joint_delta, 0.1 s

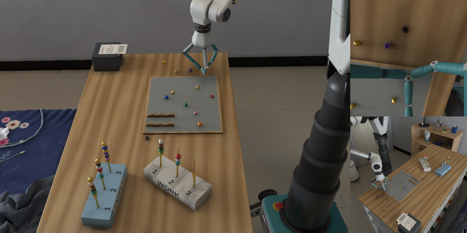R joints 47 84 -86 122 62 -61 -106, 354 -440 820, 0 0 -100, -88 47 0, 10, tips 0 -11 167, 9 5 167, -10 6 167. Torso joints 461. Base. Camera 552 836 1729, -4 -75 -66, -100 9 -4

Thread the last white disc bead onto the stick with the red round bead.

R575449454543488440568490t500501500i497499498m503498498 T499
